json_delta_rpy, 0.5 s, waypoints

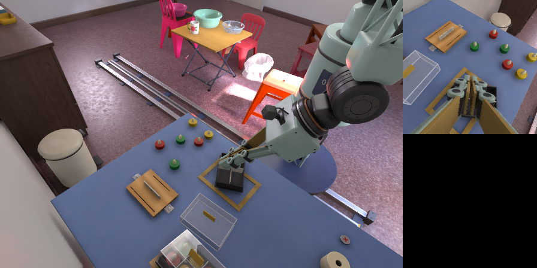R 716 -77 83, 30 -50 -81, -86 -51 0, 0. Camera 1066 104 588, -54 -44 -72, -68 73 6

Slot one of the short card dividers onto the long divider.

{"arm": {"position": {"x": -3.3, "y": 2.9, "z": -6.3}, "rotation": {"roll": 0.2, "pitch": 0.2, "yaw": -0.2}}}
